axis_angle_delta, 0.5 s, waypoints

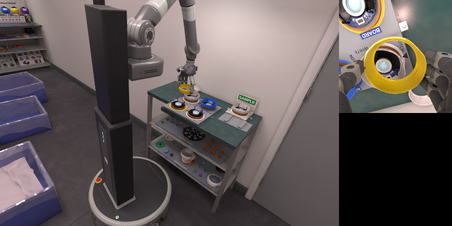R 523 102 111, 1 0 -100, 20 98 1, 110, tips 0 -69 176, 30 59 178, 0 65 177, -30 60 178. Base. Camera -406 -824 674, 55 65 -53, 79 -60 9

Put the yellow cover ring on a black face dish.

position: -10.4 -5.7 -0.8; rotation: 0.01 0.02 -1.00 24.6; gripper: 9.5; thumb: 0.0 0.5 0.1; index: 0.0 0.0 0.0; middle: 0.0 -0.7 0.0; ring: 0.0 0.0 0.0
base: 0.0 0.0 0.0
